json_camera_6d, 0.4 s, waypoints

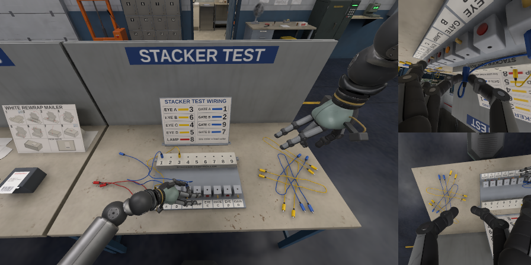R 346 33 470, 0 71 71, -100 0 0, 23, tips 0 -21 145, 23 103 129, 0 19 146, -23 103 129. L -63 252 717, 59 5 81, -68 -52 52, 8, tips 0 15 144, 23 -78 145, 0 -11 146, -23 -77 145. Base. Head 0 45. Camera 792, 0 -71 -71
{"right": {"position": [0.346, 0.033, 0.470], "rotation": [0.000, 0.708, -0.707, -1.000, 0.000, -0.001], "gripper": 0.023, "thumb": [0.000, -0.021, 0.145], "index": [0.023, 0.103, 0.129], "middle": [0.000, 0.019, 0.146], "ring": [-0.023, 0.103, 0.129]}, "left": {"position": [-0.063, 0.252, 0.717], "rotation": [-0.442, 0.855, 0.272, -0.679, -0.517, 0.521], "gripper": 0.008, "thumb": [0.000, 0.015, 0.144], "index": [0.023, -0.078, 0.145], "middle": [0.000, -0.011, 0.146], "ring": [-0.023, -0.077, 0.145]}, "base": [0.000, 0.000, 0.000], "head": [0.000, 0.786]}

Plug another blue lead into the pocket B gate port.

{"right": {"position": [0.346, 0.033, 0.469], "rotation": [0.000, 0.708, -0.706, -1.000, 0.000, -0.001], "gripper": 0.023, "thumb": [0.000, -0.021, 0.144], "index": [0.023, 0.103, 0.129], "middle": [0.000, 0.020, 0.146], "ring": [-0.023, 0.103, 0.129]}, "left": {"position": [-0.064, 0.253, 0.719], "rotation": [-0.447, 0.852, 0.271, -0.675, -0.521, 0.523], "gripper": 0.000, "thumb": [0.000, 0.009, 0.142], "index": [0.023, -0.078, 0.145], "middle": [0.000, -0.002, 0.142], "ring": [-0.023, -0.077, 0.145]}, "base": [0.000, 0.000, 0.000], "head": [0.000, 0.787]}
